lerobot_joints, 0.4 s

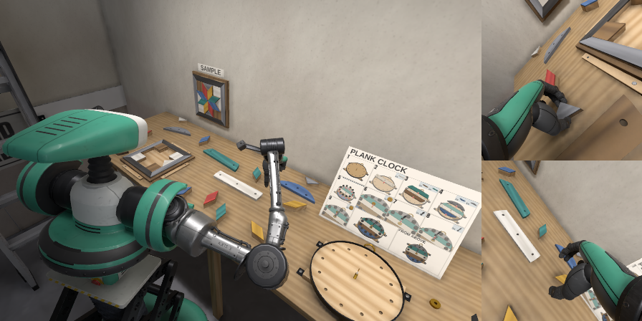R joints 116 108 -73 124 93 -81 16, 399 -426 181, -1 0 -100, 100 2 -1, 65, tips 15 7 125, 24 87 125, 6 87 125, -10 40 66, -22 40 59. L joints 92 52 -70 42 104 -67 -49, 667 466 20, 0 0 -100, -85 52 0, 28, tips 15 -25 124, 24 -68 125, 6 -68 125, -10 -40 62, -21 -39 56. Torso joints 172. Base. Camera -338 -543 764, 79 24 -57, 31 -95 2
{"right_j1.pos": 115.5, "right_j2.pos": 107.6, "right_j3.pos": -73.4, "right_j4.pos": 123.5, "right_j5.pos": 93.1, "right_j6.pos": -81.0, "right_j7.pos": 15.9, "right_grip.pos": 68, "right_thumb_x.pos": 15.1, "right_thumb_y.pos": 6.8, "right_thumb_z.pos": 124.6, "right_index_x.pos": 23.7, "right_index_y.pos": 86.5, "right_index_z.pos": 125.5, "right_middle_x.pos": 6.2, "right_middle_y.pos": 87.3, "right_middle_z.pos": 125.2, "right_ring_x.pos": -9.9, "right_ring_y.pos": 39.9, "right_ring_z.pos": 65.6, "right_little_x.pos": -21.5, "right_little_y.pos": 39.6, "right_little_z.pos": 59.1, "left_j1.pos": 92.1, "left_j2.pos": 52.4, "left_j3.pos": -70.0, "left_j4.pos": 41.7, "left_j5.pos": 103.6, "left_j6.pos": -66.8, "left_j7.pos": -48.5, "left_grip.pos": 29, "left_thumb_x.pos": 15.4, "left_thumb_y.pos": -25.2, "left_thumb_z.pos": 123.9, "left_index_x.pos": 23.8, "left_index_y.pos": -68.1, "left_index_z.pos": 125.5, "left_middle_x.pos": 6.1, "left_middle_y.pos": -67.9, "left_middle_z.pos": 125.2, "left_ring_x.pos": -9.8, "left_ring_y.pos": -40.0, "left_ring_z.pos": 62.3, "left_little_x.pos": -20.6, "left_little_y.pos": -39.1, "left_little_z.pos": 56.2, "t1.pos": 171.7, "forward.pos": 0.0, "left.pos": 0.0, "turn_left.pos": 0.0}

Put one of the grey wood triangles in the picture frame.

{"right_j1.pos": 115.6, "right_j2.pos": 107.7, "right_j3.pos": -73.4, "right_j4.pos": 123.5, "right_j5.pos": 93.1, "right_j6.pos": -81.0, "right_j7.pos": 15.9, "right_grip.pos": 68, "right_thumb_x.pos": 15.1, "right_thumb_y.pos": 6.5, "right_thumb_z.pos": 124.7, "right_index_x.pos": 23.7, "right_index_y.pos": 86.3, "right_index_z.pos": 125.5, "right_middle_x.pos": 6.2, "right_middle_y.pos": 87.3, "right_middle_z.pos": 125.2, "right_ring_x.pos": -9.9, "right_ring_y.pos": 39.8, "right_ring_z.pos": 65.4, "right_little_x.pos": -21.3, "right_little_y.pos": 39.6, "right_little_z.pos": 59.1, "left_j1.pos": 93.0, "left_j2.pos": 52.7, "left_j3.pos": -69.9, "left_j4.pos": 42.5, "left_j5.pos": 103.1, "left_j6.pos": -67.6, "left_j7.pos": -47.6, "left_grip.pos": 13, "left_thumb_x.pos": 16.3, "left_thumb_y.pos": -35.7, "left_thumb_z.pos": 121.6, "left_index_x.pos": 23.5, "left_index_y.pos": -62.0, "left_index_z.pos": 124.4, "left_middle_x.pos": 6.1, "left_middle_y.pos": -61.8, "left_middle_z.pos": 124.0, "left_ring_x.pos": -9.8, "left_ring_y.pos": -40.0, "left_ring_z.pos": 58.3, "left_little_x.pos": -20.6, "left_little_y.pos": -39.1, "left_little_z.pos": 53.2, "t1.pos": 171.7, "forward.pos": 0.0, "left.pos": 0.0, "turn_left.pos": 0.0}
